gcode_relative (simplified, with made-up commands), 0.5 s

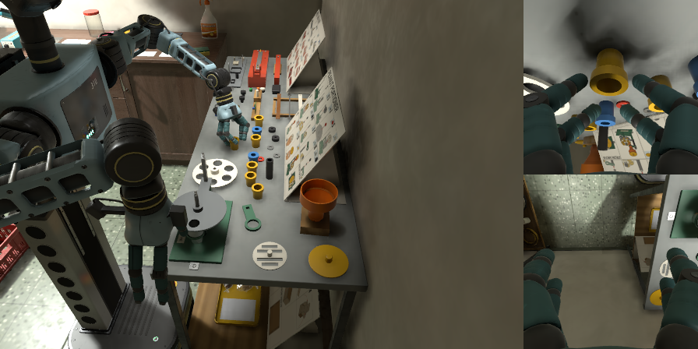R 404 -400 1148, 0 0 -100, 0 100 0, 112, tips 19 -66 131, 19 66 131, -19 66 131, -19 -66 131. L 434 313 907, 30 -34 -89, 71 70 -3, 45, tips 19 30 131, 19 -31 132, -19 -19 129, -19 19 129. Base. Camera 588 -749 1631, -5 77 -64, 100 6 0

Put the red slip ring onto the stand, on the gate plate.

T2 G91 G1 X0.0 Y0.8 Z12.9 A0.0 B0.0 C0.0 S43.1
T2 M100 (index) 0.0 3.4 -1.0
T2 M100 (middle) 0.0 -2.8 0.1
T2 M100 (ring) 0.0 2.8 0.1
